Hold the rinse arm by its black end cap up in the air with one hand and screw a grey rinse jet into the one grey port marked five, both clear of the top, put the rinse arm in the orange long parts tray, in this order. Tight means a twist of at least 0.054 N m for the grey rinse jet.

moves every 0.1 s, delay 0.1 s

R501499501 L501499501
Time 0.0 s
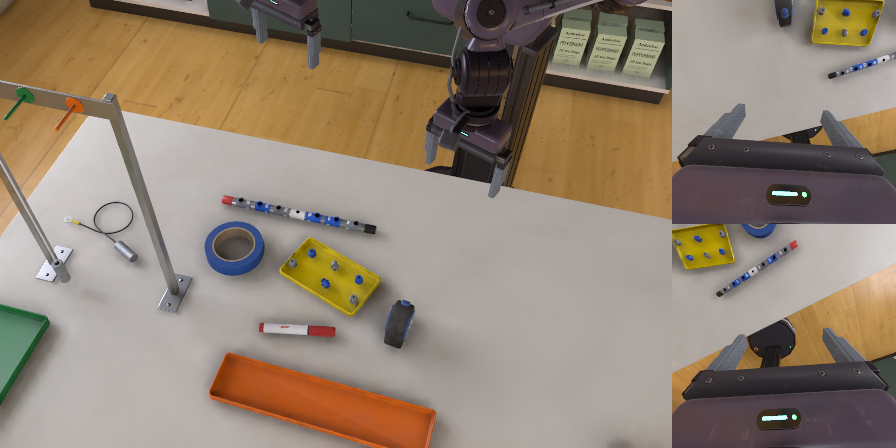C552 R477698502500600500421500561110e490623578 L550713440500600500421500561110e619632471

B503501498
B510504492
B520507484
B530510477
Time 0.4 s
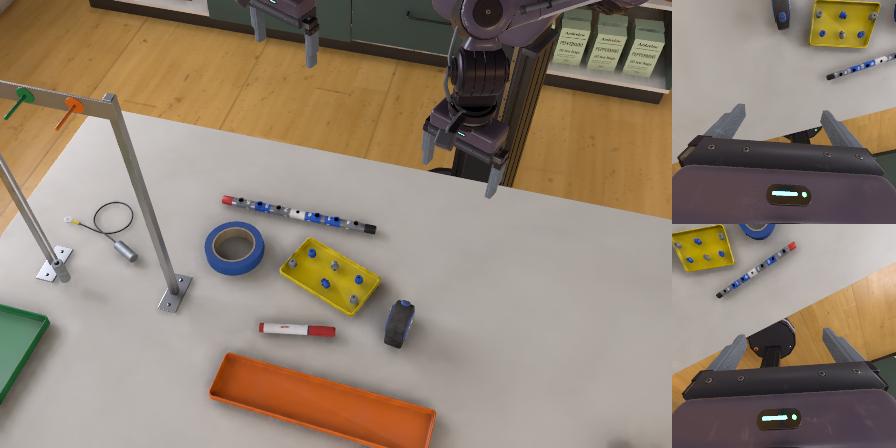C552 R474697501500600500422500563110e489623575 L546712437500600500422500563110e614633466

R498502497 B537512472
B540513469
B541513468
B538512470
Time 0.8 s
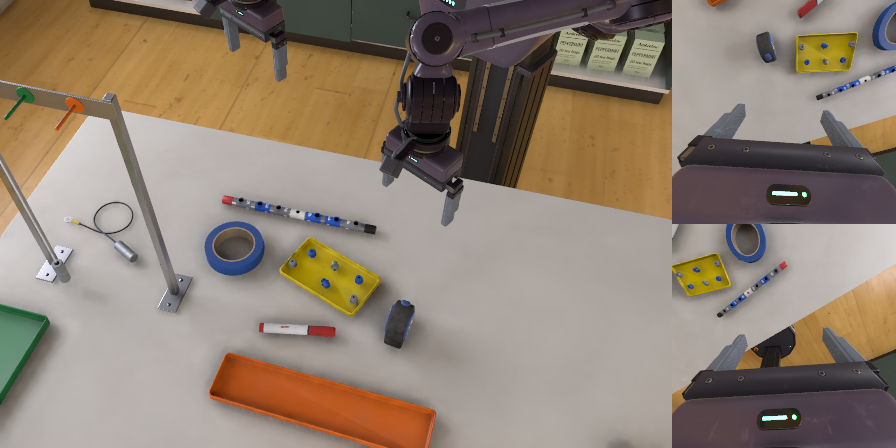C552 R462699494500600501427500569110e484623569 L529714425500600501427500569110e602633452

B533511474
L502498504 B526509479
B518506486
B508502494
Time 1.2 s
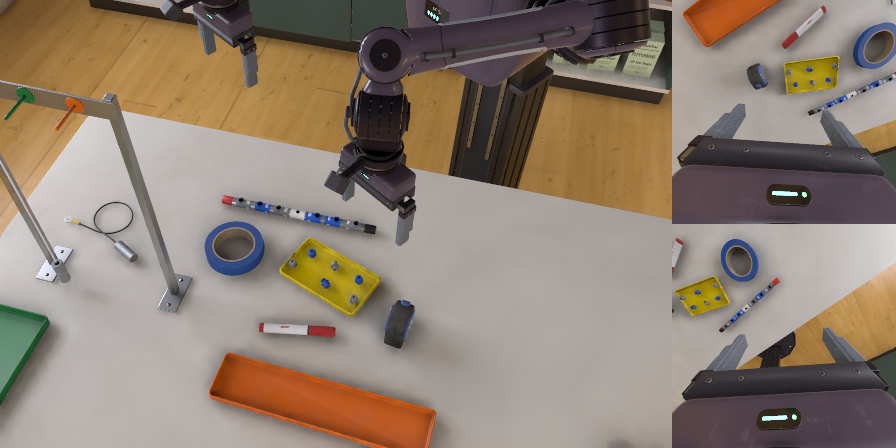C552 R451698491500600500433500574110e479622565 L513713417500600501433500574110e587632437

R502499503
hold
hold
hold
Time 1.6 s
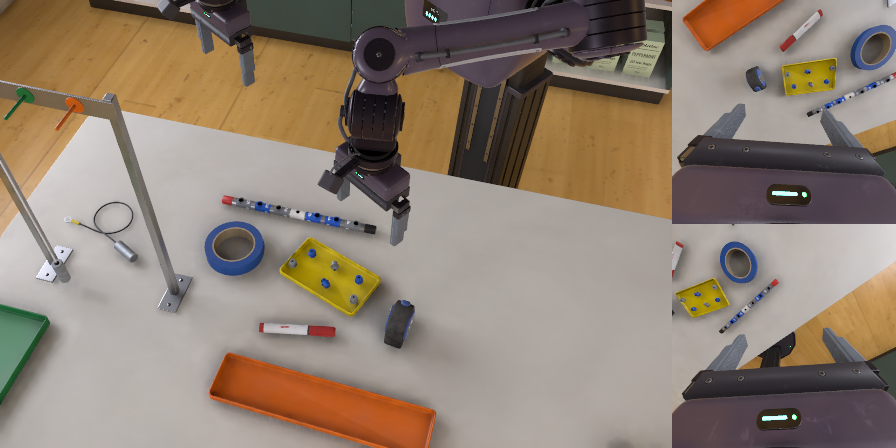C552 R451698492500600500433500574110e478622564 L512712418500600500433500574110e585632435

hold
hold
hold
hold
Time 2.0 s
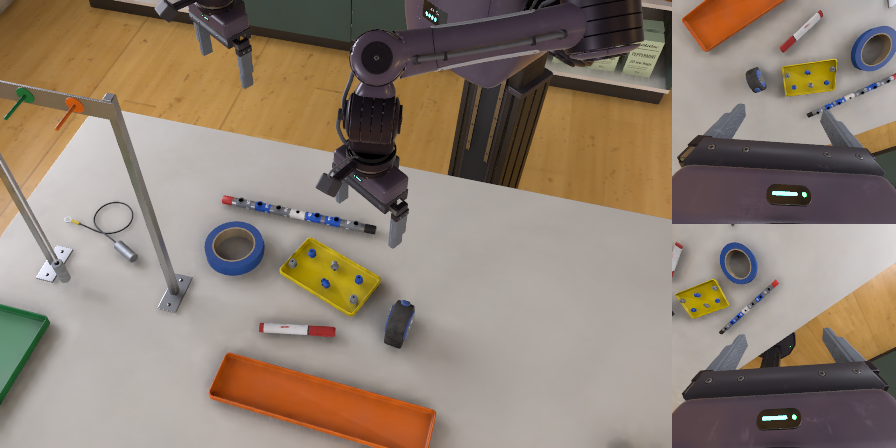C552 R450698491500600500433500574110e478623563 L511713417500600501433500574110e584633435

R504503498499499501460 L504502503499503501460
R505510492498499502460 L507507503498506502460
R508518485498498503460 L512513504497510504460
R511524478497497504500 L516518506496514507500
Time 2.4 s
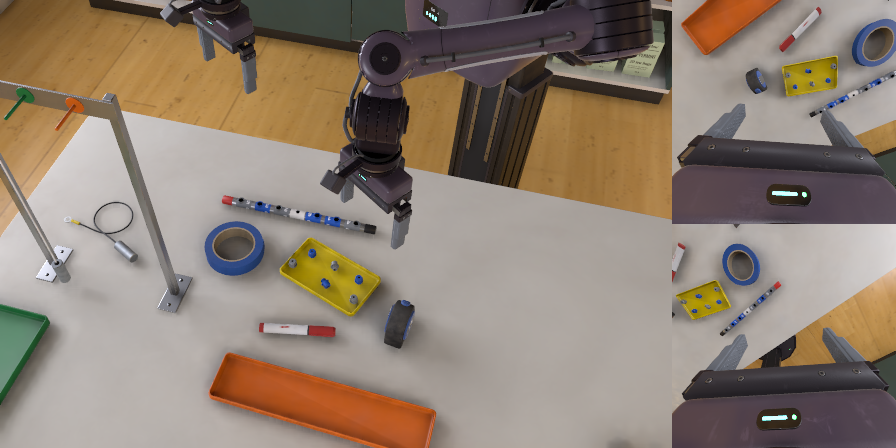C552 R452703488498600498432500573110e476624562 L514716418497600498440500580096e590634433

R515531473495496505500 L520522508495518509460
R517534470494495505460e485522483 L523525510495521510464e543525482
R517536468493495506460e484527479 L523526511496522511500e547537481
R516537467493495506460e487527477 L522526511496522511500e548544484
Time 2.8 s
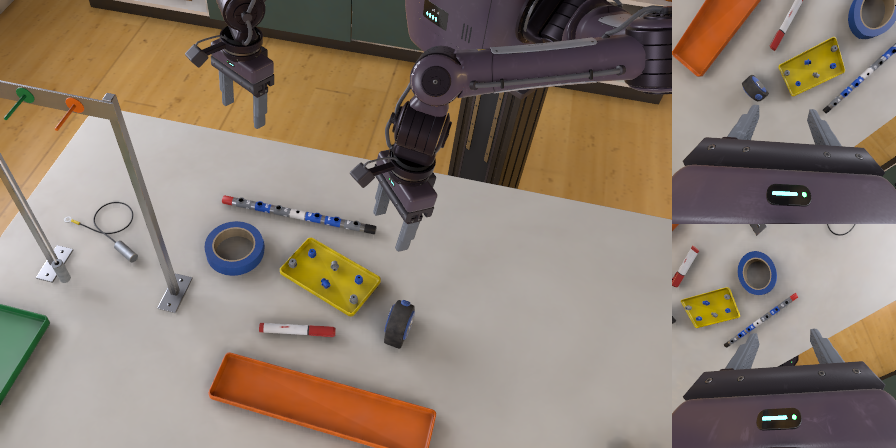C552 R459718474490599490427500568069e470633555 L523727422481598494467499594070e610644426

R516536468493495505460e492524475 L523526512497521511500e549548490
R517536468493495505469e494527474 L523526513498521512500e550549498
R517536469493495506500e497528472 L523525514500522512500e550547507
R516536469493495505500 L522524514500521511500e546543513
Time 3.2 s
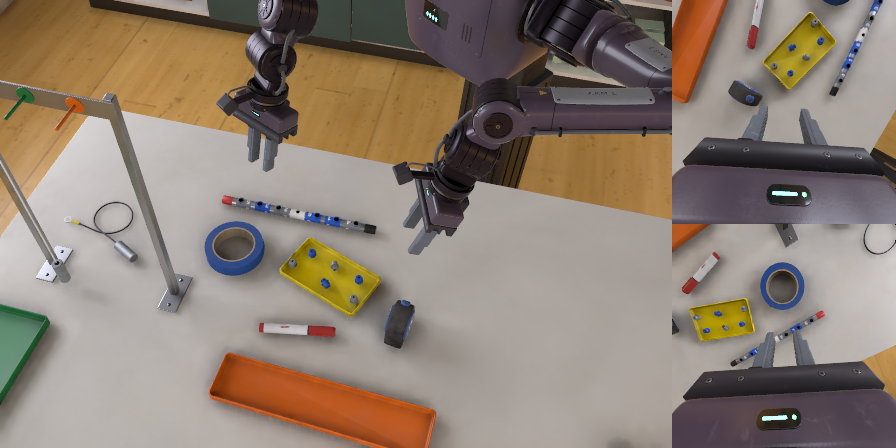C552 R466734459483596480422500563023e468644544 L533739427462593501500499600046e633666425

R516535469493495505500 L519521512500518510500
R515534470493495505500 L516517510501515508500
R514532471493496504500e503532475 L511511508501511505500
R513530473494496504500e500539480 L506506505501506503500
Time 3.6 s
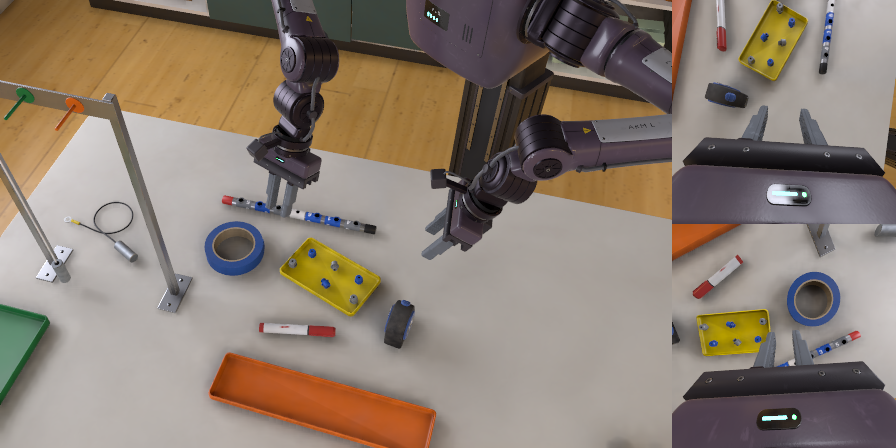C552 R473748447479593470418500557023e470651535 L540747430453588510521500598046e645676431

R511527477495496504500e504533481
R509522481496497503500e506525485
R507515487497498502500e504521490
R505509493497499501500e501516495 L501499502
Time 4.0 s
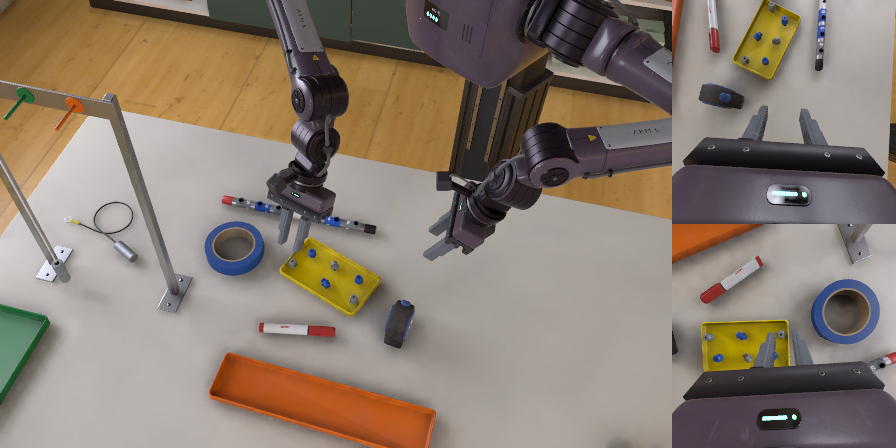C552 R478760436476590463415500553023e471667527 L541748431452587513525500597046e648678433

R502503498498499501500e500509498
Re501503498
hold
hold
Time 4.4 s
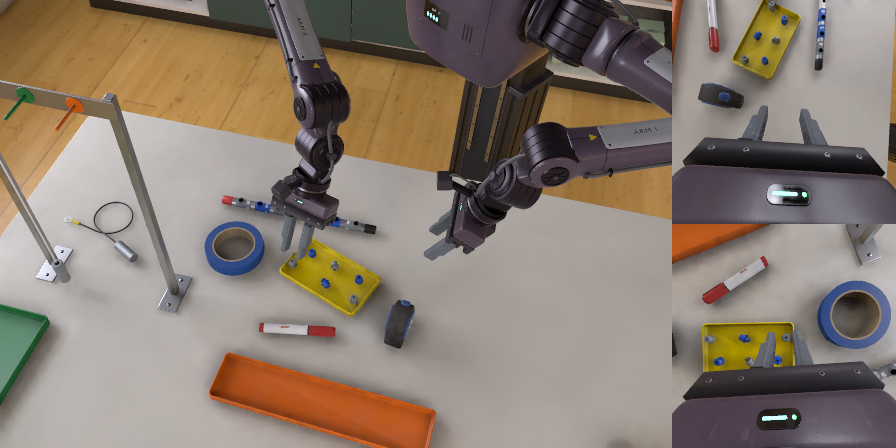C552 R479761435476589461415500553023e471669527 L541748431452587513524500597046e648678433

hold
L500499501
R500499502
R500498503 L500499502
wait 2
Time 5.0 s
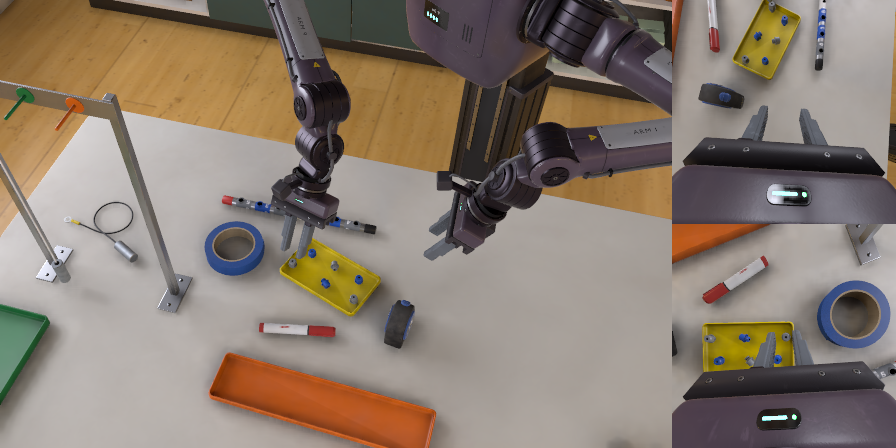C552 R479760436476589461415500553023e471669527 L541748431452587513524500597046e648678433

hold
R499503501
R499506502500499500500
R499510502500498500500
R498512502500497500500
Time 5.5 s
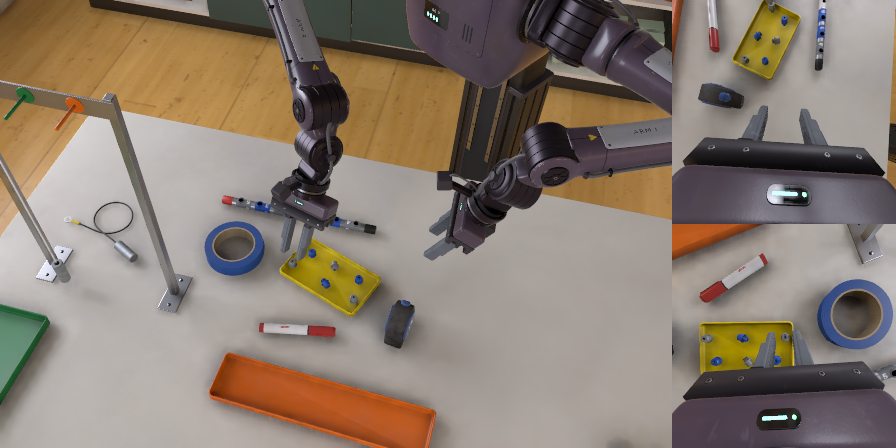C552 R478762436476589461414500552023e471670527 L541748431452587513524500597046e648678433

R499512501
R500510501
R500507501
R500504502
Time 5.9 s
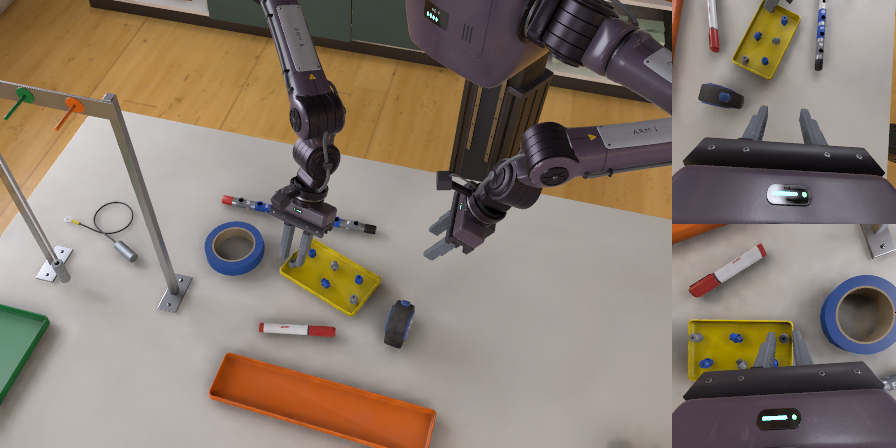C552 R478768436477589461413500550023e471673527 L541748431452587513524500597046e648678433

hold
hold
hold
R500500501
R501501501
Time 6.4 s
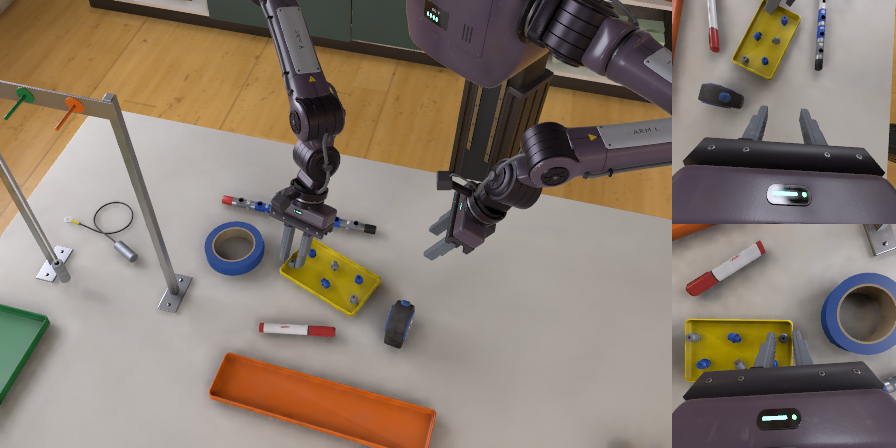C552 R478768436477589461413500550023e471674527 L541748431452587513524500597046e648678433

R501501501500501500500
hold
hold
R501500502500500500476
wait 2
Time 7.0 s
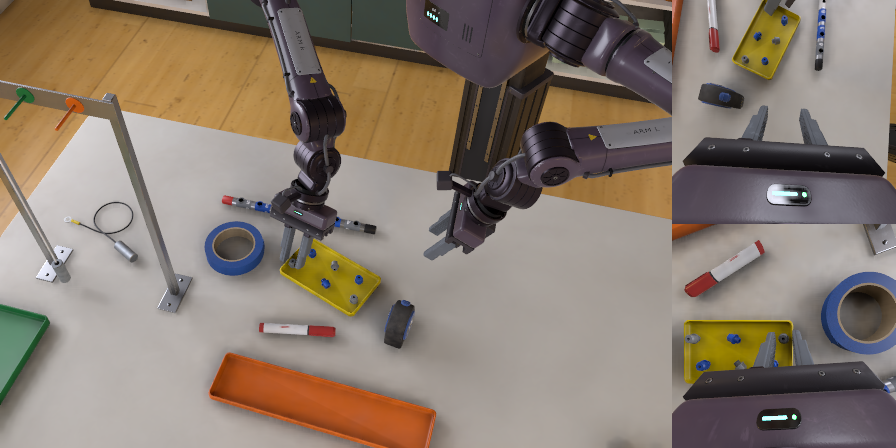C552 R478769436477589461414499551024e471674526 L541748431452587513524500597046e648678433

R500500501
hold
hold
hold
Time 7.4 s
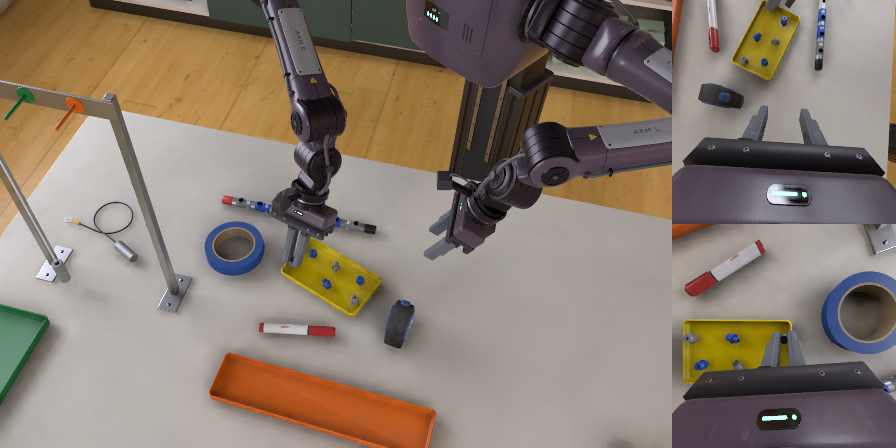C552 R478769436477589461414499551010e471674526 L541748431452587513524500597046e648678433

hold
hold
hold
R500498501
R500494502
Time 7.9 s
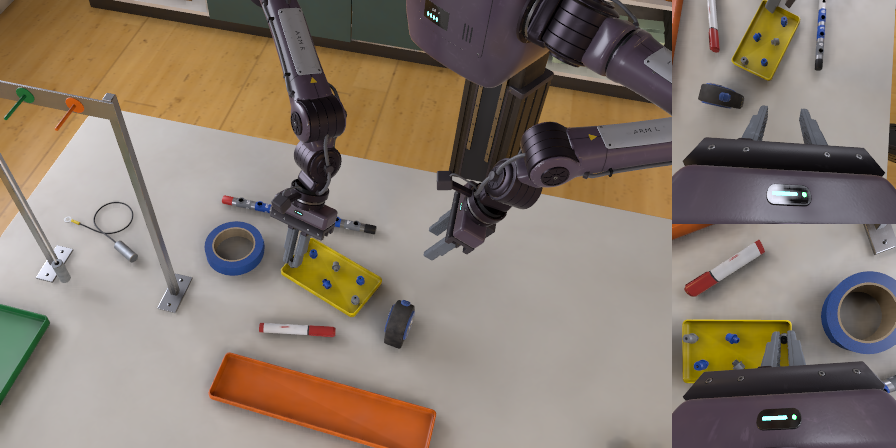C552 R478769436477589461414500551010e471674526 L541748431452587513524500597046e648678433

R500486503499499500500
R500479506500497500500e497486505
R498472511501495499500e493481512
R498466516501491499500e489477520
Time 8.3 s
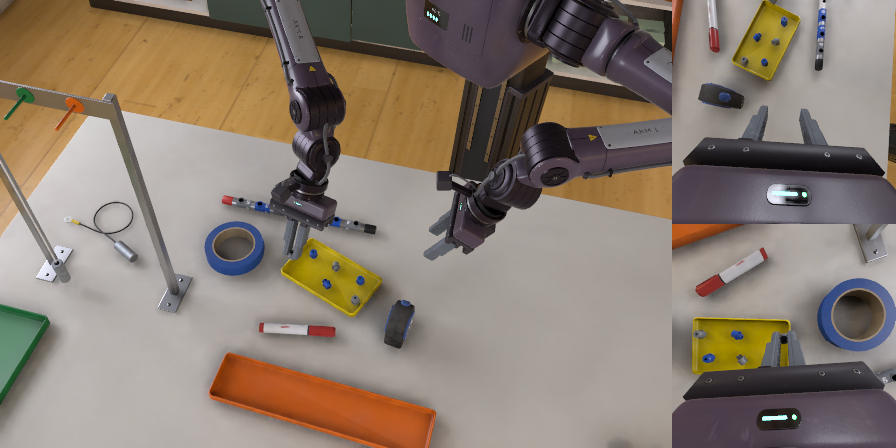C552 R478760438479589461412500547010e468668530 L541748431452587513525500597046e648678433

R498464524501483499500 L500499502
R497466532502475499500
R496470540503465499500
R496473546503457500500e485480552 L499500503
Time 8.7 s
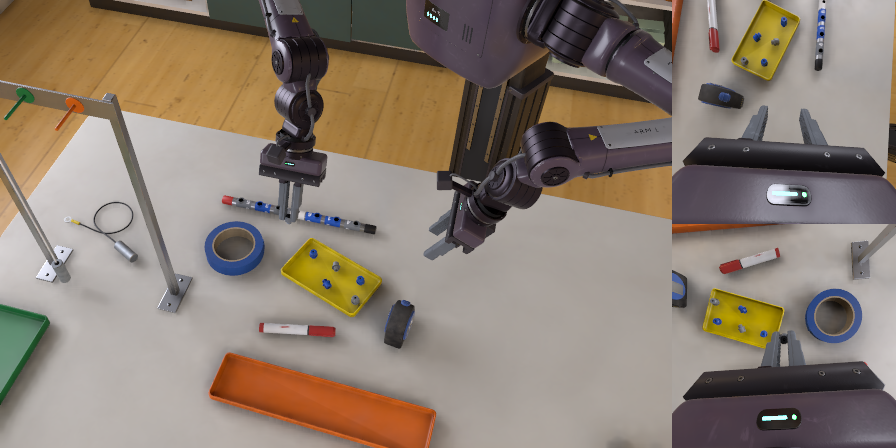C552 R476746451495591458401500511010e460658548 L541748431452587513525499597046e648678433

R496476551503453500500e491480550 L495502507
R496477553504451500500e497481542 L491504512
R495477554504450501500e502481533 L485508519
R495478554503449502500e506479524 L479510525
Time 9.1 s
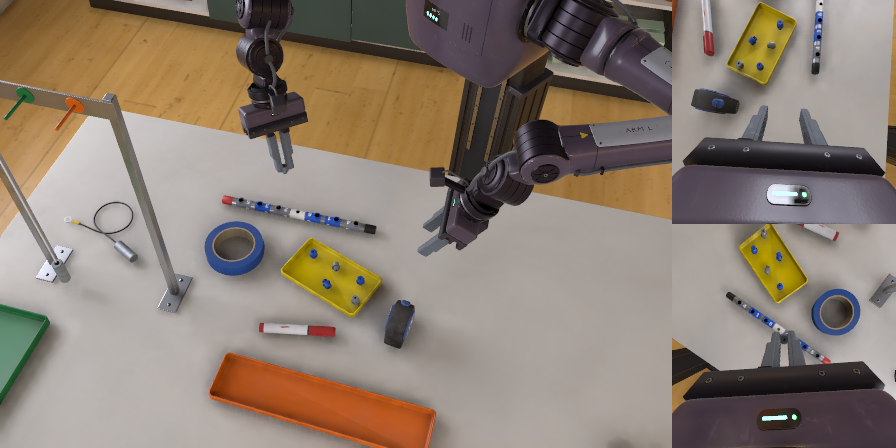C552 R475737470519592467413500450010e458651565 L538749435452587512524500597046e646677431

R494480552502449502500e510476513 L476512529e467491482
R494484548502449502500e513475501 L476513529e464494482
R495489541502448502500e512480489 L477514527e462494484
R495493534501448502500e509488481 L479514524
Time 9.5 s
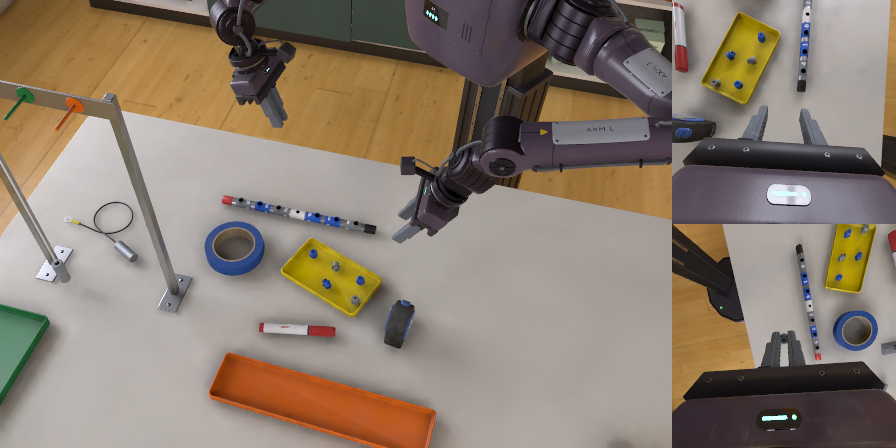C552 R472729492533594490473499404010e461641573 L527755447452587513525500597046e632673424

R495497529501447502500e509491476 L482514521
R495499525500448502500 L485512518
R496499522500453501500 L489509515
R496499519500460501500e512488482 L493506511
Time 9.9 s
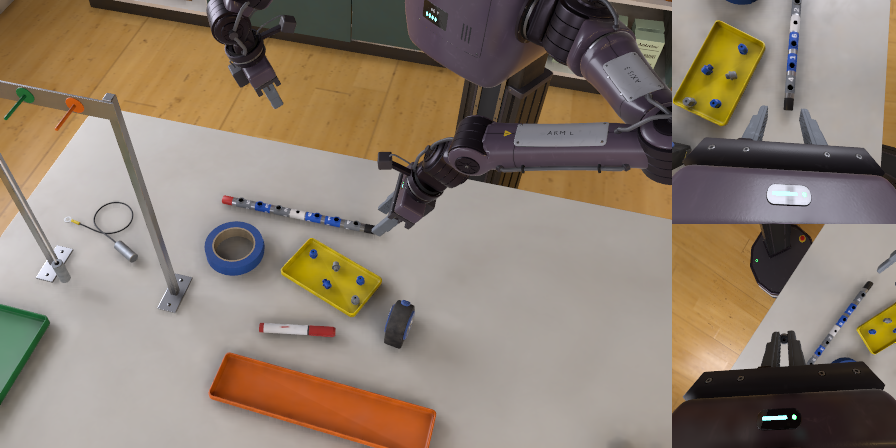C552 R469728504527595517556499417010e468633564 L518762456452587513525500597046e615672419

R497500514500471501500e506495489 L496503506
R498500509500482501500 L498501503
R499500505500492500500
hold
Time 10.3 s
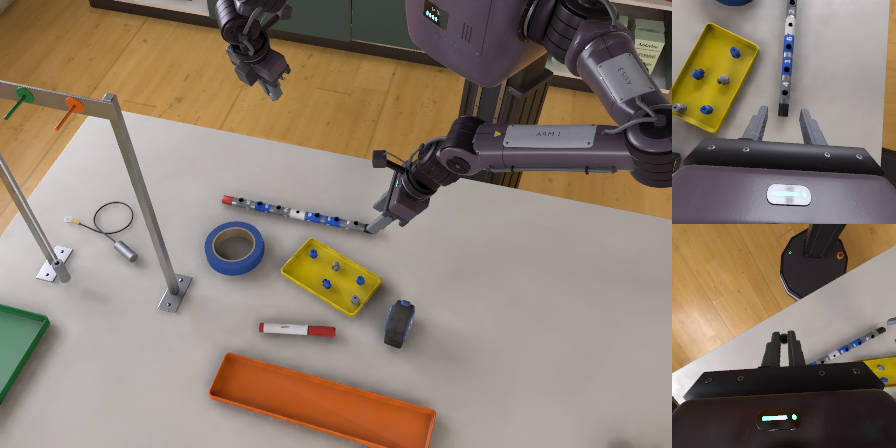C552 R468728508519595524578500438010e470631561 L517763457452587512524500597046e613672418

R500500501500500500500
hold
R501499501
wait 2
R502500501
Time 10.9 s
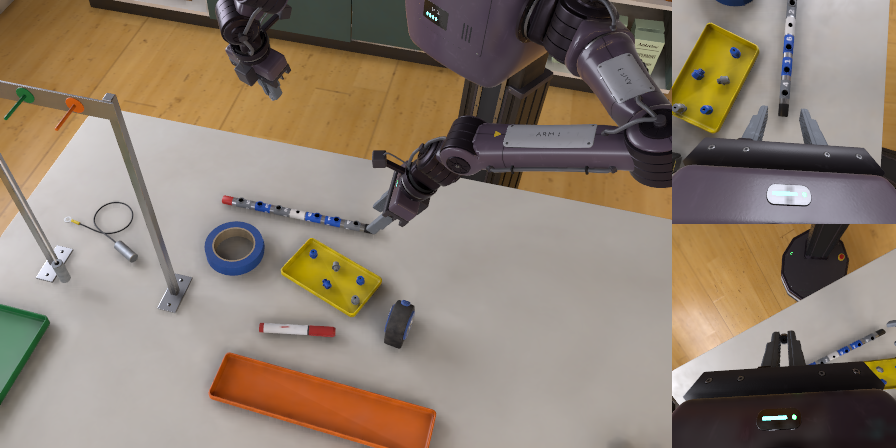C552 R468728508519595524578500438010e470631561 L517763457452587512525500597046e613672418

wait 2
R500499501
hold
L501501501
L501503501
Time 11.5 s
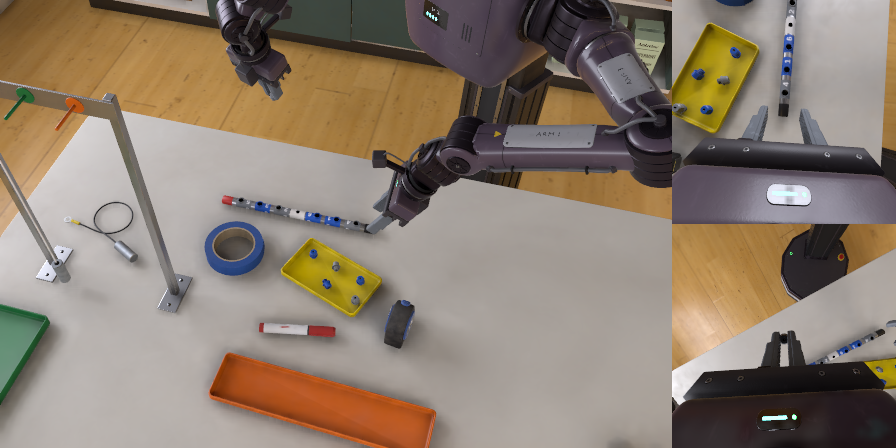C552 R468728508519595524578500438010e470631561 L517763457452587512525500597046e613672418

L500507501
L500510501
L499511501
L498511502
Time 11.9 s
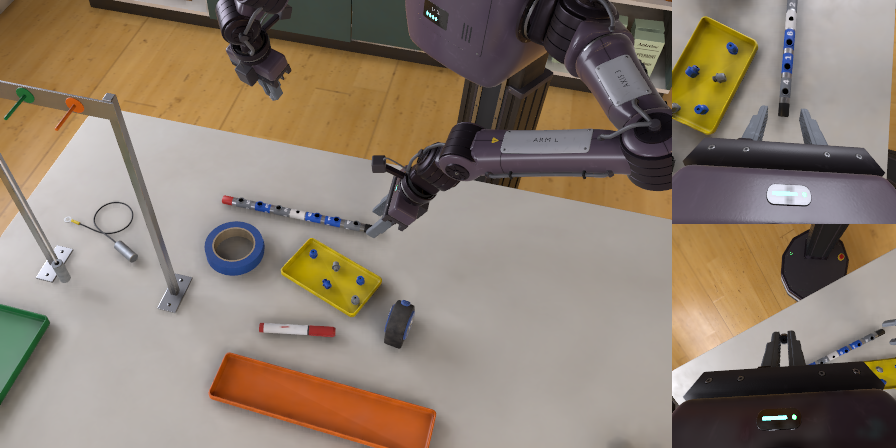C552 R468728508519595524578500438010e470631561 L517767457452587512525500597046e611674418

L497509502
L497507502
L497505502
L497503501
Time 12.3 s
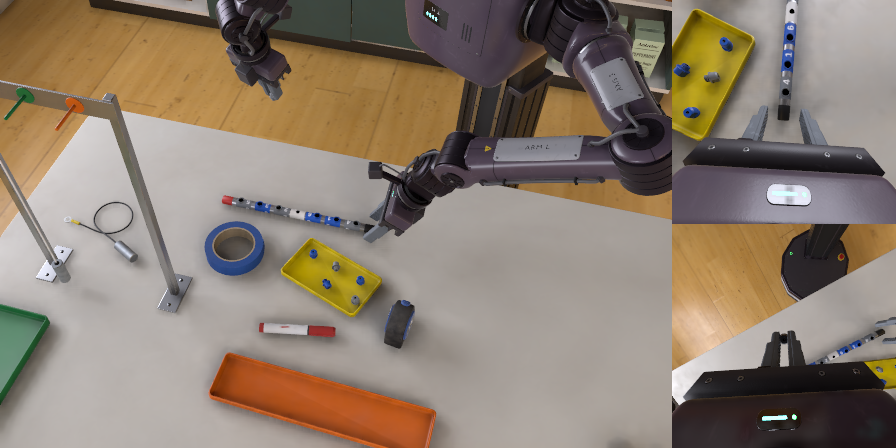C552 R468728508519595524578500438010e470631561 L516771458452587513525500597046e609676418

L499502501
hold
hold
hold
L500499501500501500460
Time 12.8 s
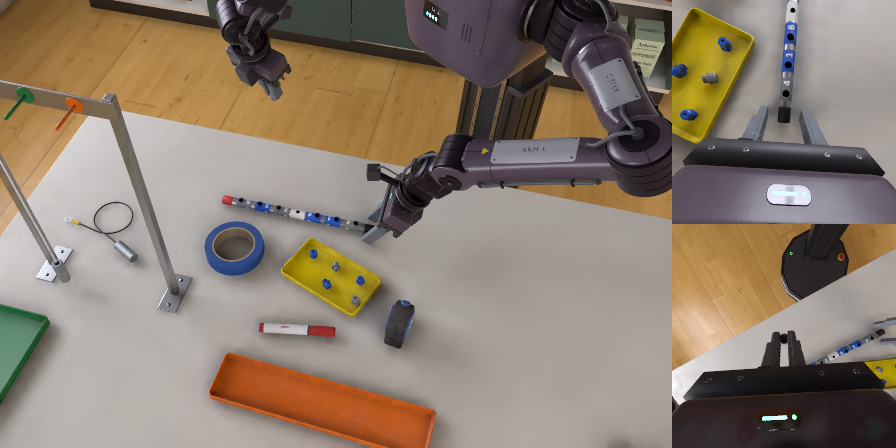C552 R468728508519595524578500438010e470631561 L515772458452587512525500597046e608676418

L500499501500501500460
L500499501500500500460
Le497498500
hold
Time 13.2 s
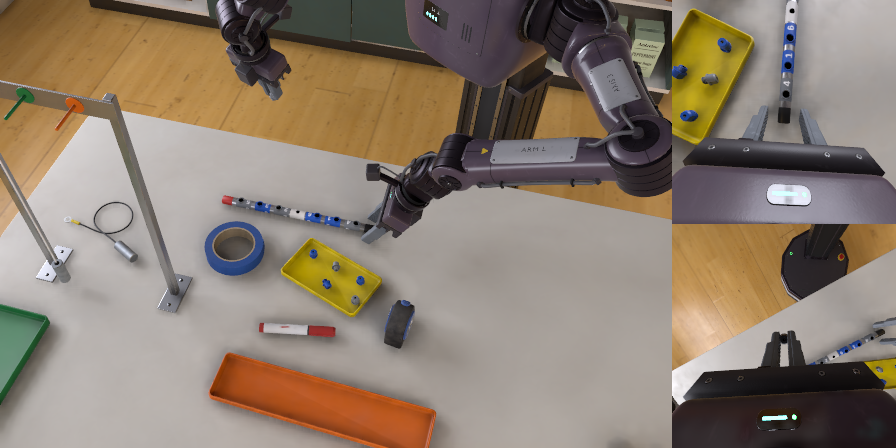C552 R468728508519595524578500438010e470631561 L515772458452587513525499597038e608676418

L501500501500500500470
L501500501
hold
hold
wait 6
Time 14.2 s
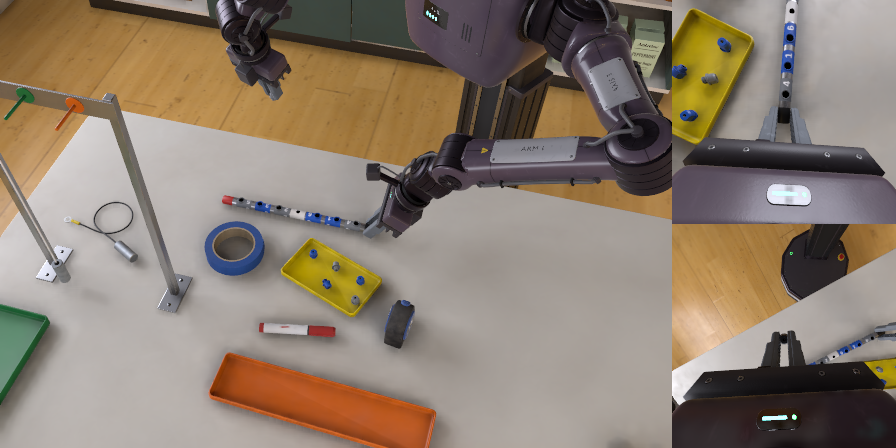C552 R468728508519595524578500438010e470631561 L515772458452587513525499597017e608676418

hold
R500500500500494500500 L501496501
R499501498500487500500 L501492501
R498501495500478500500 L501485502
R497502492500469500500 L501479503500501501500
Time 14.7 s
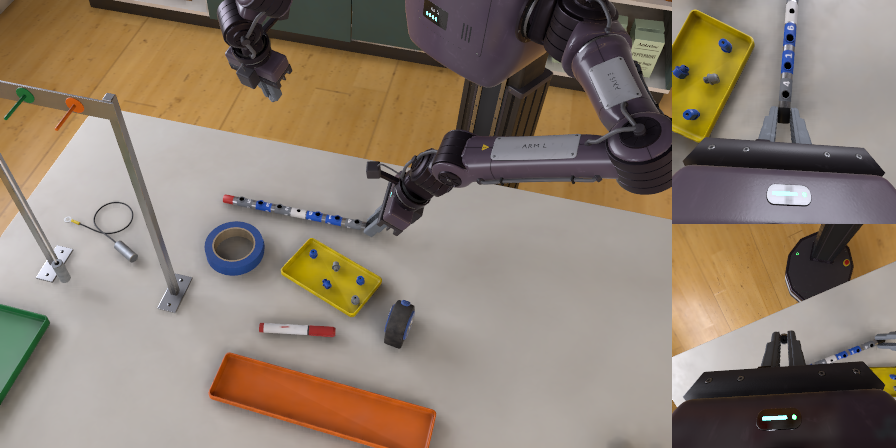C552 R468728507516595527586500449010e472630559 L515770458453587513525499597017e608675418

R495503490500460500500e515497474 L504475504
R493503488499454500500e515498476 L506473506500502502500e511488502
R493504487499453500500e511500481 L508474509500503502500
R493504487500453501500e507500486 L511476511501504501500
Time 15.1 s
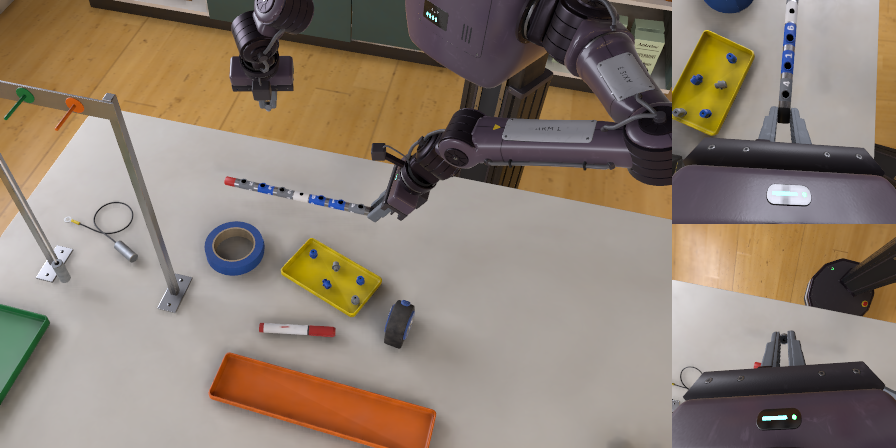C552 R465730501495595531598500518010e479628547 L518758460452586514528500596017e613670419

R493504487500452501500e503502492 L513479513501504500500
R494504485500452500500e499503498 L512481513501504501500
R494506486500453500500e494504502 L509486511501503501500
R495507487500453500500e489506507 L506490507500502501500
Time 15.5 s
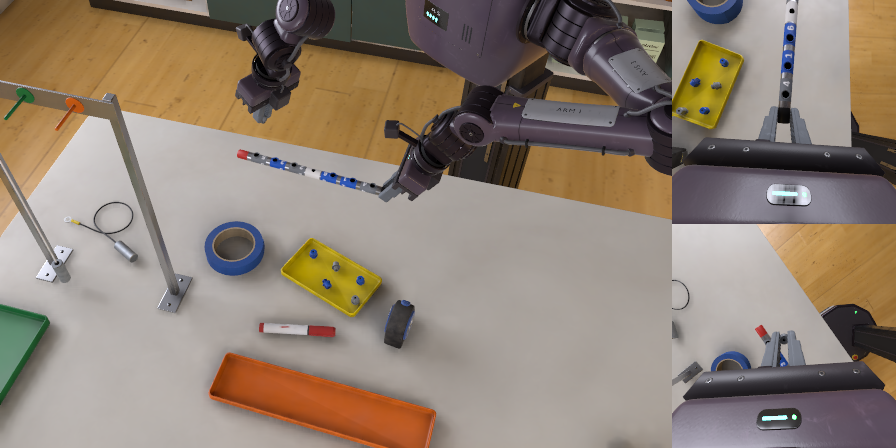C552 R462732495477595522568500574010e480628546 L523751464453586518533499594017e619668420

R496509490500454500500e484509513 L503495505
R497510492500456500500e485508515 L501498503
R498510494500461500500e490503513 L500498502
R500509495499468500500e494501511
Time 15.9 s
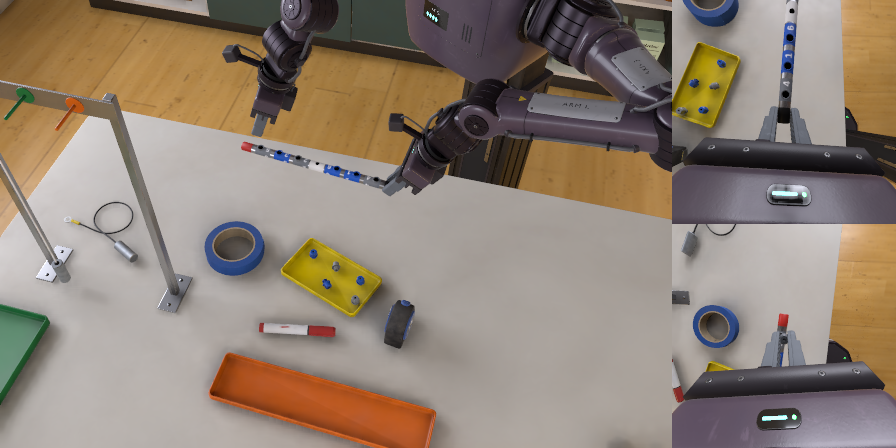C552 R460737490468595500499499600010e474631552 L524749466453586518534499594017e620668421

R501507497499477500500
R500504499500485500500
R500501500
R500500501500498500500
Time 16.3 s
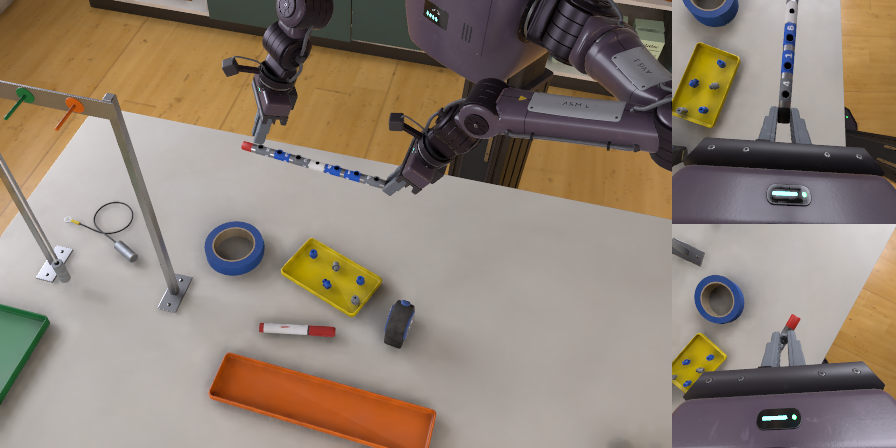C552 R460739488469595492474500597010e472631555 L524749466453586518534499594017e621668421

hold
hold
R501499502
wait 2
R500501501500498500500
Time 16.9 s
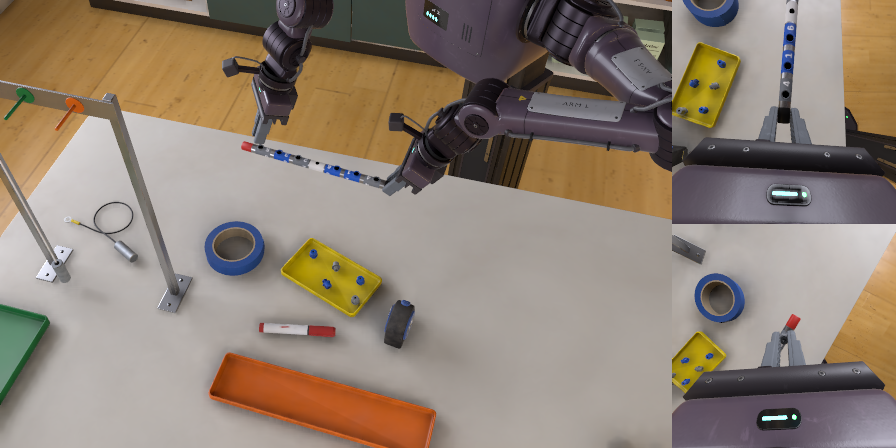C552 R461739488469595492474500597010e472631555 L524749466453586518534499594017e621668421

R501502501500495500500
R501503502500493500500
R501502502500493500500
R501502502500495500500
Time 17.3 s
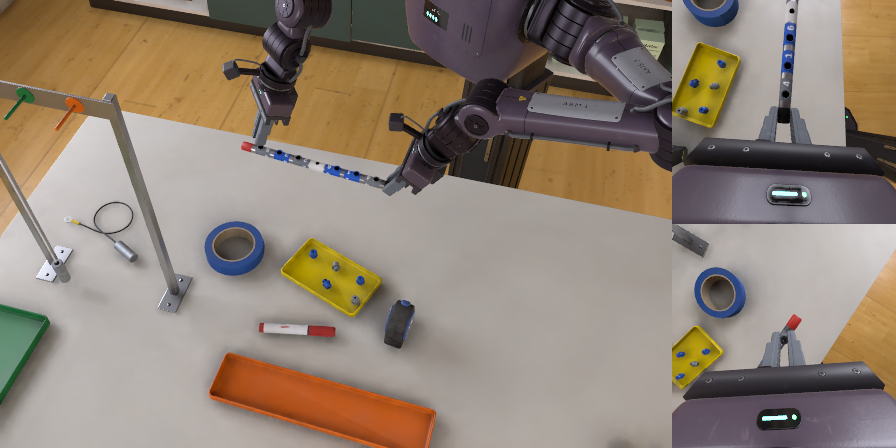C552 R461740488470595490466499594010e472631556 L524749466453586518534499594017e621668421

R501501501500497500500
hold
hold
hold
hold
